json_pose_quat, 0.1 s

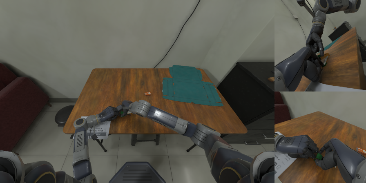R 455 102 46, -11 41 -90, 97 26 0, 10, tips 15 29 124, 16 62 125, 7 45 63, -10 43 55, -22 42 51. L 452 121 14, 36 -62 -70, -35 61 -71, 0, tips 21 -44 80, 17 -48 125, 6 -44 75, -10 -41 66, -22 -39 60. Base. Head 0 48. Camera 111 0 641, 67 0 -74, 0 -100 0
{"right": {"position": [0.455, 0.102, 0.046], "rotation": [0.174, -0.595, -0.773, -0.132], "gripper": 0.010, "thumb": [0.015, 0.029, 0.124], "index": [0.016, 0.062, 0.125], "middle": [0.007, 0.045, 0.063], "ring": [-0.010, 0.043, 0.055], "little": [-0.022, 0.042, 0.051]}, "left": {"position": [0.452, 0.121, 0.014], "rotation": [0.103, -0.238, 0.891, -0.373], "gripper": 0.000, "thumb": [0.021, -0.044, 0.080], "index": [0.017, -0.048, 0.125], "middle": [0.006, -0.044, 0.075], "ring": [-0.010, -0.041, 0.066], "little": [-0.022, -0.039, 0.060]}, "base": [0.000, 0.000, 0.000], "head": [0.001, 0.838]}

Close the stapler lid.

{"right": {"position": [0.455, 0.101, 0.046], "gripper": 0.015, "thumb": [0.015, 0.025, 0.124], "index": [0.016, 0.066, 0.125], "middle": [0.007, 0.045, 0.062], "ring": [-0.010, 0.044, 0.055], "little": [-0.021, 0.041, 0.051]}, "left": {"position": [0.451, 0.120, 0.010], "rotation": [0.101, -0.239, 0.892, -0.370], "thumb": [0.021, -0.044, 0.081], "index": [0.017, -0.044, 0.123], "ring": [-0.010, -0.040, 0.066]}, "head": [-0.002, 0.839]}
